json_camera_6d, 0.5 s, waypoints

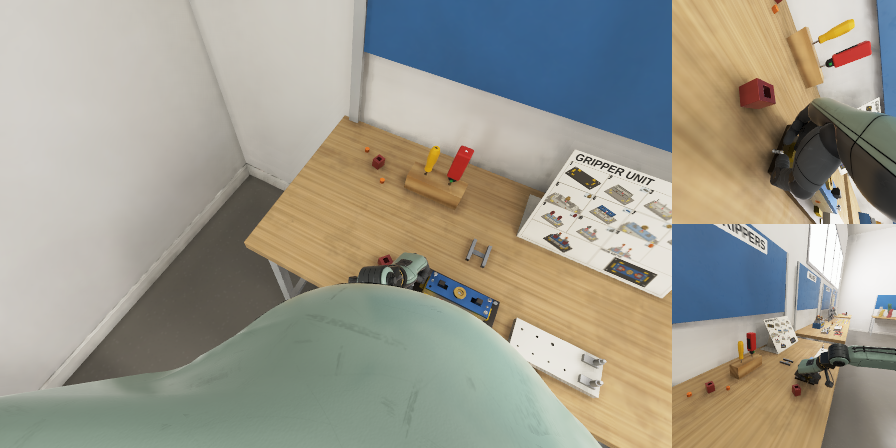R 230 177 970, 42 63 66, 46 -77 44, 9, tips 22 36 128, 24 76 130, 8 52 90, -13 49 80. Base. Camera 942, 0 -51 -86
{"arm": {"position": [0.230, 0.177, 0.970], "rotation": [-0.785, -0.119, 0.608, 0.459, -0.771, 0.441], "gripper": 0.009, "thumb": [0.022, 0.036, 0.128], "index": [0.024, 0.076, 0.130], "middle": [0.008, 0.052, 0.090], "ring": [-0.013, 0.049, 0.080]}, "base": [0.000, 0.000, 0.000]}

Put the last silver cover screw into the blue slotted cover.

{"arm": {"position": [0.229, 0.178, 0.970], "rotation": [-0.785, -0.119, 0.608, 0.458, -0.772, 0.441], "gripper": 0.002, "thumb": [0.022, 0.041, 0.128], "index": [0.024, 0.070, 0.130], "middle": [0.008, 0.053, 0.089], "ring": [-0.013, 0.049, 0.080]}, "base": [0.000, 0.000, 0.000]}
